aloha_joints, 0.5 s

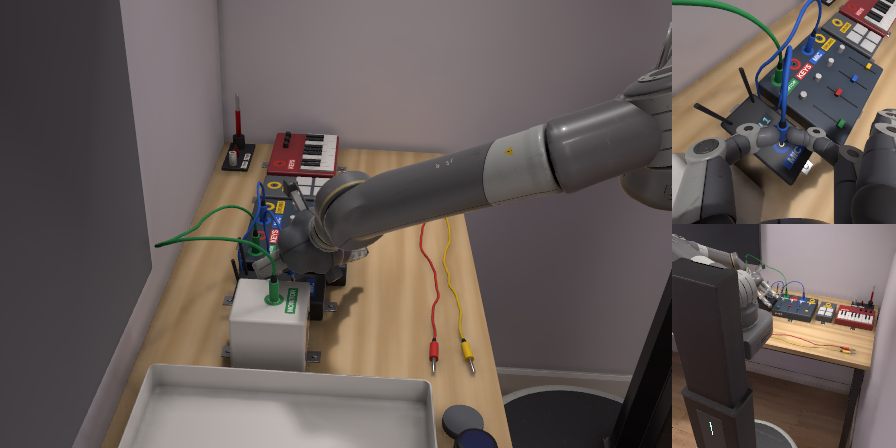R joints -76 82 -61 90 -136 -43 -10, 656 199 883, 42 -53 -74, -72 -69 7, 6, tips 0 -17 158, 30 121 160, 0 12 161, -30 123 158. Torso joints 850. Base. Camera 435 1127 1564, 13 -83 -54, -98 -18 4
[-1.319, 1.432, -1.063, 1.566, -2.378, -0.750, -0.179, 0.04, 0.000, -0.017, 0.158, 0.030, 0.121, 0.160, 0.000, 0.012, 0.161, -0.030, 0.123, 0.158, 0.850, 0.000, 0.000, 0.000]

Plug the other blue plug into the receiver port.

[-1.130, 1.195, -0.873, 1.619, -2.271, -0.703, -0.450, 0.00, 0.000, -0.002, 0.149, 0.030, 0.126, 0.155, 0.000, -0.013, 0.143, -0.030, 0.127, 0.155, 0.850, 0.000, 0.000, 0.001]
